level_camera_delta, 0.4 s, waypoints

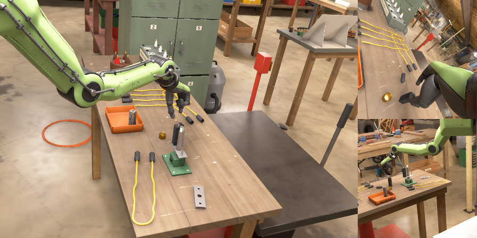R 63 586 1057, 14 99 -9, 55 0 84, 20, tips 15 22 124, 15 72 126, 6 43 74, -10 40 66. Base. Camera 705, 6 50 86, 99 -12 0

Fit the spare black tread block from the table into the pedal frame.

R518517493498500498501t500500500i500500500m500500500r500500500 B500500500
